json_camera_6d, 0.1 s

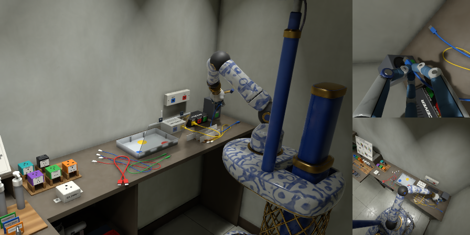R 282 -89 1999, 28 46 84, -41 85 -33, 0, tips 0 -6 146, 8 4 147, -7 4 147. Base. Camera 1556, 5 -93 -36
{"arm": {"position": [0.282, -0.089, 1.999], "rotation": [0.867, 0.251, -0.430, -0.409, 0.851, -0.328], "gripper": 0.000, "thumb": [0.000, -0.006, 0.146], "index": [0.008, 0.004, 0.147], "middle": [-0.007, 0.004, 0.147]}, "base": [0.000, 0.000, 0.000]}

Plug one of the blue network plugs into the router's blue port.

{"arm": {"position": [0.245, -0.110, 1.971], "rotation": [0.932, 0.207, -0.298, -0.311, 0.878, -0.364], "gripper": 0.000, "thumb": [0.000, -0.003, 0.144], "index": [0.001, 0.001, 0.143], "middle": [0.000, 0.000, 0.143]}, "base": [0.000, 0.000, 0.000]}
